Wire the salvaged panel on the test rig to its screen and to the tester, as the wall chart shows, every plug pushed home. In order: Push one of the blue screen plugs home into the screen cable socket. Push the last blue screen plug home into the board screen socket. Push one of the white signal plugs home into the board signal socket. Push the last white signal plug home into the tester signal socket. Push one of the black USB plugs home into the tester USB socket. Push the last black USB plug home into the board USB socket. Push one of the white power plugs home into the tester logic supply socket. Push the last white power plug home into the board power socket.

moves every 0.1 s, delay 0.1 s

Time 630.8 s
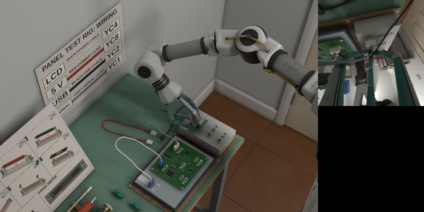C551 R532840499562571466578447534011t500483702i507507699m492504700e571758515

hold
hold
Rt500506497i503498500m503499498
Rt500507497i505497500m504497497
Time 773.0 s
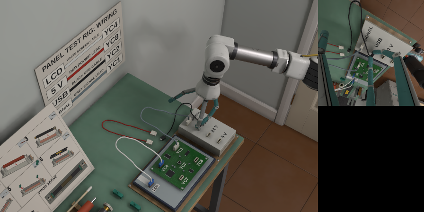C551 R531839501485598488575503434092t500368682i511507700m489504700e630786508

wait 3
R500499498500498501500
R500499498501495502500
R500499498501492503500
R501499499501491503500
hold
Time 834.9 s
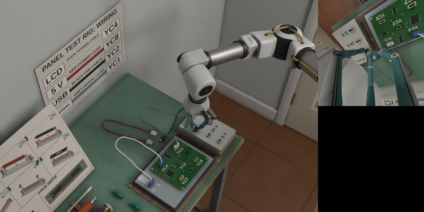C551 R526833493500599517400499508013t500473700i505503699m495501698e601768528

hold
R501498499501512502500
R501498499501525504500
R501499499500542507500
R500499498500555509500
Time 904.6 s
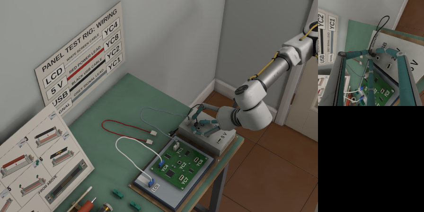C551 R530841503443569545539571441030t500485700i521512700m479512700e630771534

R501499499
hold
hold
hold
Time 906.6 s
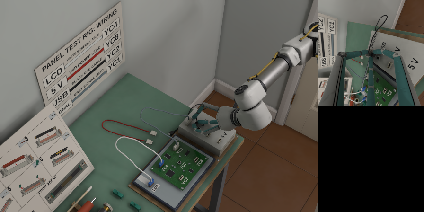C551 R530841504444569545535570438016t500485700i512506700m487506700e630771534

Ri495499498m505498499
Ri495500498m506499498
Rm507500498
hold
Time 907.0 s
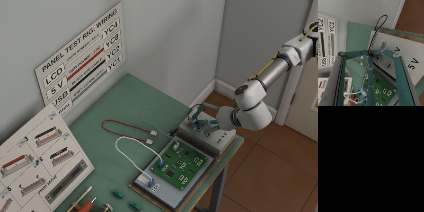C551 R530841504443569545535570438015t500485700i512507699m488505700e630771534

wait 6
R500498498
R500497498
R500495498
R500494498501499499500
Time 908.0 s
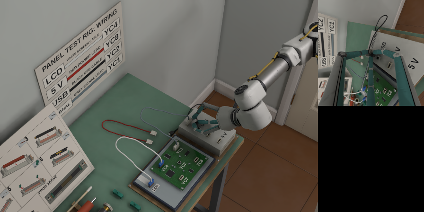C551 R530841503444569545535570438015t500485700i512507699m489506700e630771534

R500493498503496496500
R499493497505492492500
R499493495507489489500
R499494494508487486500e491486502
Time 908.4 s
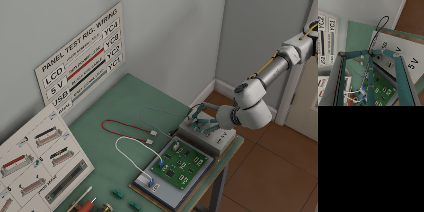C551 R530839503445570545542570442015t500485700i512507699m489506700e629769534

R499495493509487484500
R500496492508487482500
R500497491508489480500
R501497492507490480500
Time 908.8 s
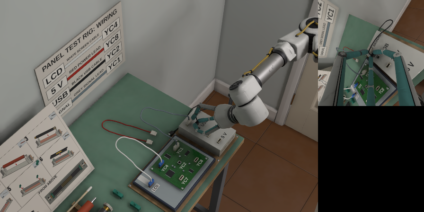C551 R530838501451576544561565455015t500485700i512507699m489506700e623766534

R500497492506491482500
R500498494505493486500
R501498496
R501499497502498496500
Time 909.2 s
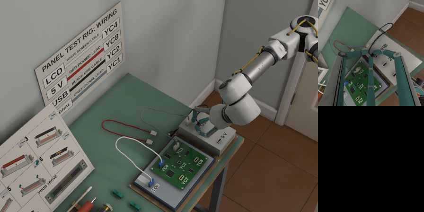C551 R531838499462581544576555465015t500485700i512507699m489506700e616764533

R501498498501499498500
hold
hold
hold
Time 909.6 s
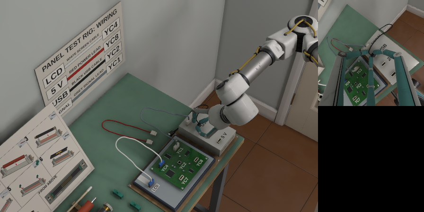C551 R531838499463582545578553467015t500485700i512507699m489506700e615764533

Rt500511499i499500501m500501500
Ri498499501
Rt500509499m500502500
Ri496498500
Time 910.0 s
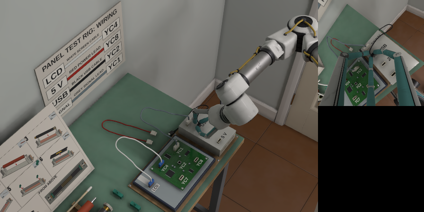C551 R531838499463582545578553467010t500494699i513507700m488507700e615764533

Ri495497499m502501499
Ri494496498m503500499
Ri494496497m504499499
hold
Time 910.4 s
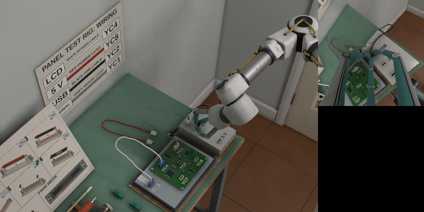C551 R531838499463582545578553467009t500495699i511506701m487508700e615764533

hold
hold
hold
hold
hold
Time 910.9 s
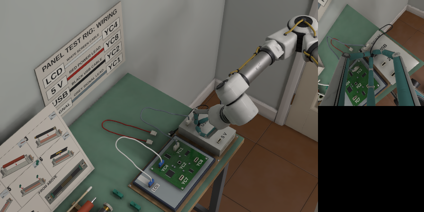C551 R531838499463582545578553467009t500495699i511505700m487507700e615764533

hold
R500499499501503499500
R499500499502505497500
R498500498502510495500
R497499498503513493500
R496499497504515491500
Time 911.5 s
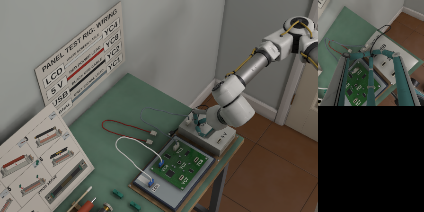C551 R531838500470582549577551461009t500495699i511505700m487507700e609764531

R496499497504516491500
R496499497504514492500e467499486
R498499498503511494500e475495489
R499498498502507496500
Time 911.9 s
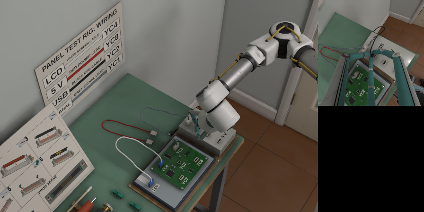C551 R531838500486582555575545451009t500495699i511505700m487507700e597765527

hold
hold
hold
hold
Re500495500
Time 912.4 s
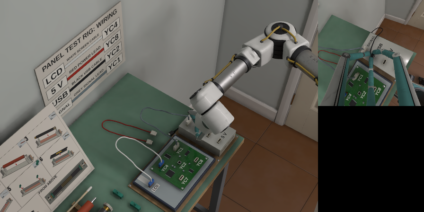C551 R531838500489582556574544449009t500495699i511505700m487507700e595764526

R500499499501500499500
hold
hold
R501499499500500500500
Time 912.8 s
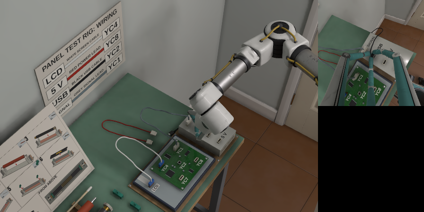C551 R531838500490582557574544450009t500495699i511505700m487507700e594762526

hold
hold
hold
R500499498e501496501
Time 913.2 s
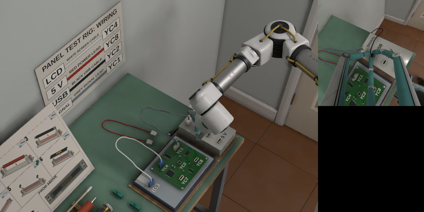C551 R531838500490582556574544449009t500495699i511505700m487507700e594762526

Re500492501
R500499498
hold
hold
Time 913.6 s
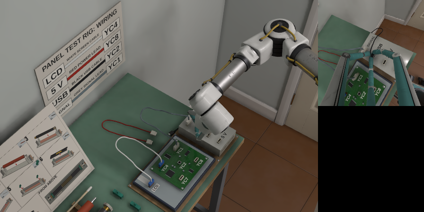C551 R531838500490582557574544450009t500495699i511505700m487507700e594761525

hold
hold
R501500499
hold
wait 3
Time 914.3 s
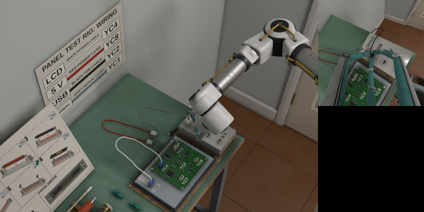C551 R531839500490582556574544449009t500495699i511505700m487507700e594761526

R500499498
hold
hold
hold
R500500499
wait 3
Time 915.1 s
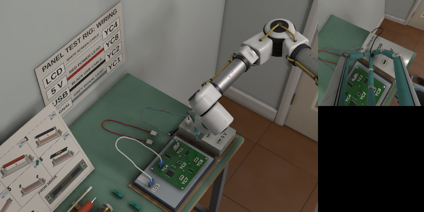C551 R531839500490582556574544449009t500495699i511505700m487507700e594761525

hold
hold
R501499498
hold
hold
hold
hold
R500500499
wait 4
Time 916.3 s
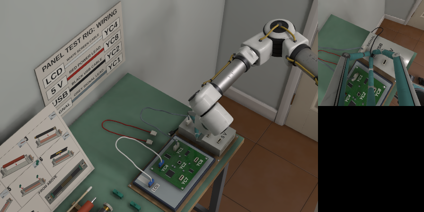C551 R531839500490582556574544449009t500495699i511505700m487507700e594761525

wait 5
R500499499
R499499499
hold
R498499498
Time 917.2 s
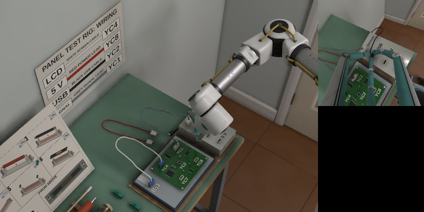C551 R531839500490582556574544449009t500495699i511505700m487507700e593761525

hold
hold
hold
hold
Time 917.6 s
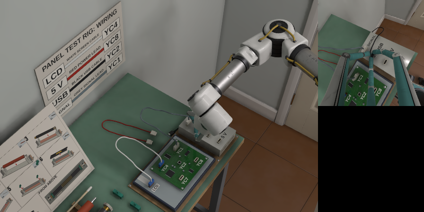C551 R530839500490582556574544449009t500495699i511505700m488508700e593761525

R500499499499501502500
R501499499499501503500
R502499499499501507500
R504498499499501510500
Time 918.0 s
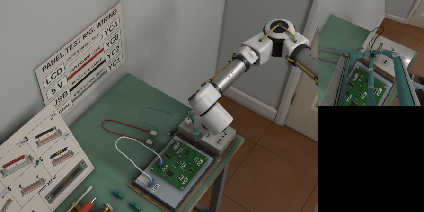C551 R530840500488582556573546448009t500495699i511505700m488508700e594761526

R505499499499500512500
R505499499499500512500
R505499499499500510500
R504499499499500508500
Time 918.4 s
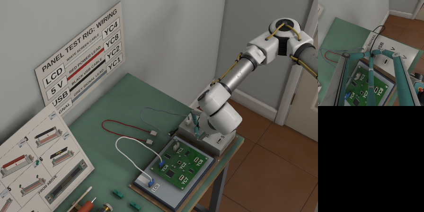C551 R531839500478581555566554448009t500495699i511505700m488508700e600762528

R503499499499500505500
hold
hold
hold
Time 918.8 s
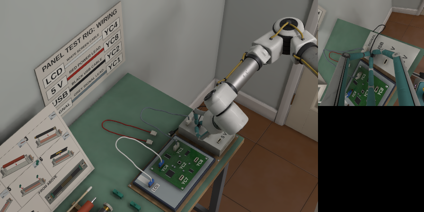C551 R531839500475580554564556447009t500495699i511505700m487508700e602762529

hold
hold
hold
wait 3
R499499498
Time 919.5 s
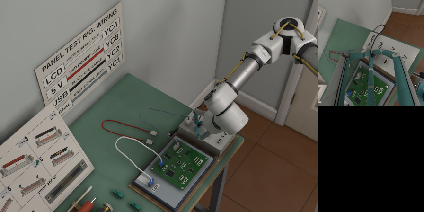C551 R531839500475580554564556447009t500495699i511505700m487508700e602762529

hold
hold
hold
hold
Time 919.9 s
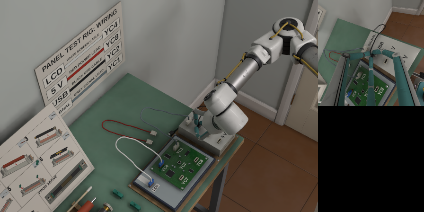C551 R531839500475580554564556447009t500495699i511505700m488508700e602762529

R500500498
hold
hold
R500500499i500502500m501499500
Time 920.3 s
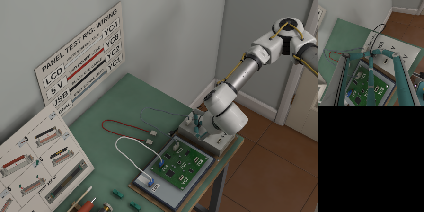C551 R531839499475580554564556447009t500495699i511504700m488507700e602763529

Rt500503499i500504500m502498500
Rt500504499i500506500m503498500
Rt500505498i499506499m504497499
Ri497504499
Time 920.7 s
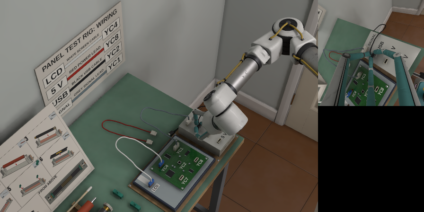C551 R531840499475580554564556447008t500498698i513510700m489506700e602763529

Rt500502499i496500499m504499498
Rt500499500i494495499m503500498
hold
hold
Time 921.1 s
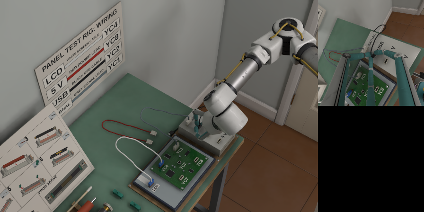C551 R531840500475580554564556447008t500497698i512509700m489506699e602763529

Rt500499501i499498500m500501501
Rt500498501i499497499m500502501
Rt500498501i498496499m501502502
Ri496495499m502502501
